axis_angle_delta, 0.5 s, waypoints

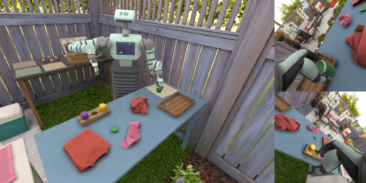R 420 -239 283, 0 0 -100, 94 34 0, 44, tips 12 11 104, 18 67 105, 4 68 105. L 446 309 164, 0 1 -100, -95 -31 0, 41, tips 13 -11 105, 18 -64 105, 3 -66 105. Base. Camera 1491 34 775, -85 6 -53, 5 100 4

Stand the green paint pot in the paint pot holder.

right position: 0.0 0.0 0.0; rotation: 0.96 0.26 0.13 0.1; gripper: 4.4; thumb: 0.0 0.0 0.0; index: 0.0 0.0 0.0; middle: 0.0 -0.1 0.0
left position: 1.7 -18.9 0.0; rotation: -0.04 -0.02 -1.00 8.5; gripper: 2.7; thumb: 0.1 -1.8 -0.3; index: -0.1 1.2 -0.2; middle: 0.1 0.7 -0.2
base: 0.0 0.0 0.0
